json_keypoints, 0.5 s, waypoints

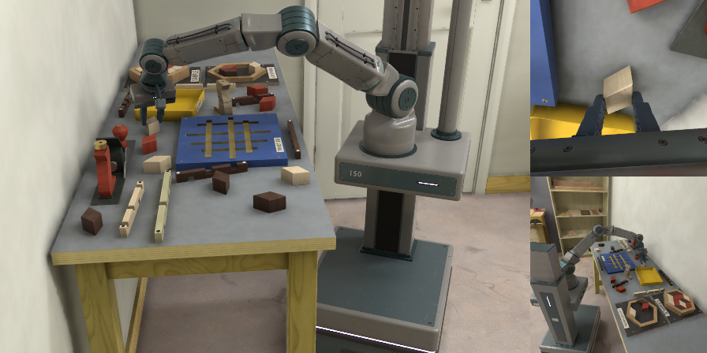R 327 -608 38, -31 -32 -89, 71 -71 1, 34. Base. Camera 1702 238 648, -84 -31 -45, -34 94 -2
{"arm": {"points": [364.6, -569.5, 144.8, 308.2, -589.1, 37.4, 346.1, -627.0, 37.8]}, "base": [0.0, 0.0, 0.000]}

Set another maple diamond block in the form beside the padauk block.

{"arm": {"points": [352.9, -569.5, 184.6, 297.8, -590.7, 77.1, 333.2, -625.8, 77.5]}}
